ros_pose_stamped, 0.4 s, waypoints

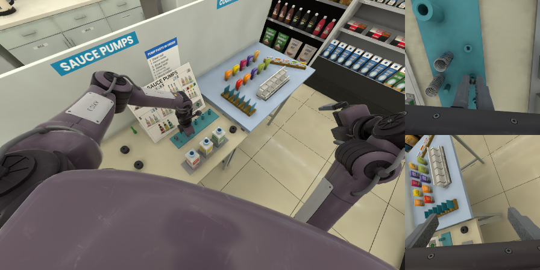R 494 -289 1191, 64 0 -77, -58 -65 -49, 110. L 513 244 817, 0 0 -100, -66 -75 0, 9. Base. Camera 120 21 1580, 47 16 -87, 31 -95 0
right_pose: {position: {x: 0.4942, y: -0.2894, z: 1.1914}, orientation: {x: -0.854, y: 0.391, z: -0.311, w: 0.143}}
right_gripper: {position: 0.1100}
left_pose: {position: {x: 0.5129, y: 0.2442, z: 0.8171}, orientation: {x: -0.936, y: 0.353, z: 0.000, w: 0.002}}
left_gripper: {position: 0.0094}
base: {forward: 0.0000, left: 0.0000, turn_left: 0.000}

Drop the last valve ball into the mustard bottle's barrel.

right_pose: {position: {x: 0.4938, y: -0.2893, z: 1.1917}, orientation: {x: -0.854, y: 0.391, z: -0.311, w: 0.143}}
left_pose: {position: {x: 0.5035, y: 0.2223, z: 0.8907}, orientation: {x: -0.876, y: 0.483, z: -0.002, w: 0.001}}
left_gripper: {position: 0.0068}
